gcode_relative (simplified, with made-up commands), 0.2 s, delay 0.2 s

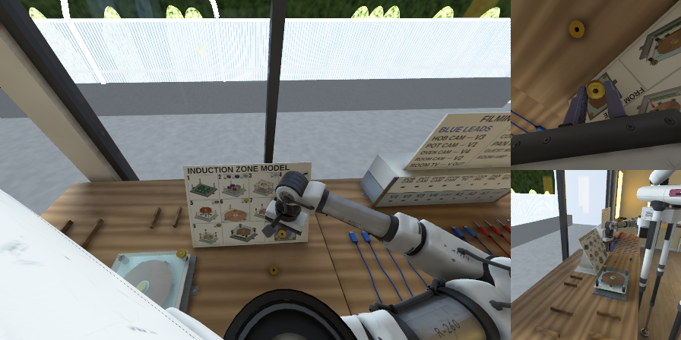R 527 74 95, -1 0 -100, 4 100 -1, 27. Base. Camera 245 36 629, 66 32 -68, 44 -90 0

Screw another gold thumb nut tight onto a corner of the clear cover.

G91 G1 X-21.6 Y41.1 Z12.1 A0.2 B0.0 C10.0 S0.0
